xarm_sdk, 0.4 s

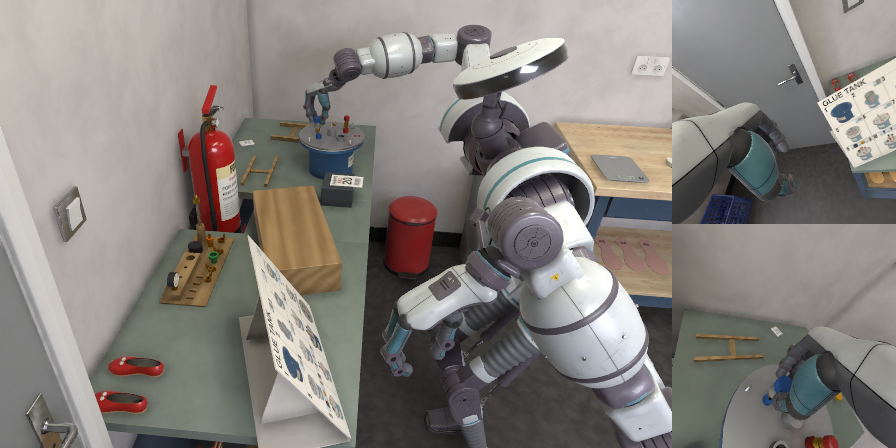R 517 -693 232, 0 0 -100, 67 -74 0, 23, tips 22 36 153, 34 80 154, 9 79 155. L 417 593 383, 0 0 -100, -97 -26 0, 40, tips 21 -27 153, 30 -88 155, 6 -88 154. Base. Camera 605 1150 1006, -7 -83 -56, -100 7 3
right.set_servo_cartesian([517.0, -693.0, 231.6, 179.9, 0.1, 42.1])
right.set_gripper_position(166)
right.move_thumb(22.0, 35.9, 153.2)
right.move_index(33.6, 79.5, 154.1)
right.move_middle(8.9, 79.4, 154.8)
left.set_servo_cartesian([416.8, 593.3, 383.1, -179.9, 0.1, -75.2])
left.set_gripper_position(288)
left.move_thumb(21.1, -27.5, 153.2)
left.move_index(29.7, -88.3, 154.5)
left.move_middle(6.0, -88.1, 154.3)
base.move(0.0, 0.0, 0.0)

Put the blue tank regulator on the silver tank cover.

right.set_servo_cartesian([517.9, -696.3, 224.8, 179.9, 0.1, 42.1])
right.set_gripper_position(59)
right.move_thumb(22.7, 50.8, 149.3)
right.move_index(32.2, 71.3, 151.7)
right.move_middle(8.8, 73.6, 152.9)
left.set_servo_cartesian([417.2, 593.0, 383.0, -179.9, 0.1, -75.2])
left.set_gripper_position(290)
left.move_thumb(21.0, -27.0, 153.2)
left.move_index(29.7, -88.4, 154.6)
base.move(0.0, -0.1, 0.0)
